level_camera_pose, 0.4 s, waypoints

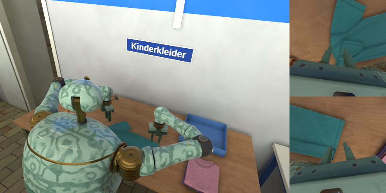R 116 760 753, -7 100 -1, 100 7 -1, 35. L -215 756 943, 4 100 -7, 58 -8 -81, 36. Base. Camera 1665, 3 51 86, 100 -6 0
R529690438493600499600507499035 L446689486504600493558492419036 B500500500

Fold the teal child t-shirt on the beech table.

R530693445497600495593505535035 L459692495498600494515494401036
